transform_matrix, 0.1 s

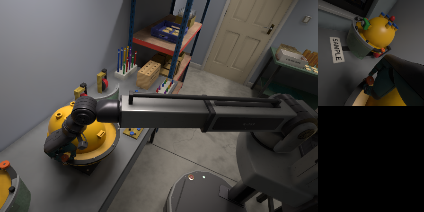R 740 439 184, -9 -8 -99, 78 61 -12, 10, tips 15 25 122, 15 64 122, 6 36 86, -9 31 78, -19 32 70. Base. Camera 395 672 782, 18 -74 -65, -91 -38 18
matrix: -0.616 0.783 -0.091 0.740 0.788 0.611 -0.077 0.439 -0.005 -0.120 -0.993 0.184; gripper: 0.010; thumb: 0.015 0.025 0.122; index: 0.015 0.064 0.122; middle: 0.006 0.036 0.086; ring: -0.009 0.031 0.078; little: -0.019 0.032 0.070
base: 0.000 0.000 0.000

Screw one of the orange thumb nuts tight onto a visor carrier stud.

matrix: -0.732 0.677 -0.077 0.742 0.681 0.727 -0.091 0.435 -0.006 -0.119 -0.993 0.183; gripper: 0.012; index: 0.011 0.067 0.121; ring: -0.009 0.031 0.077; little: -0.018 0.032 0.071
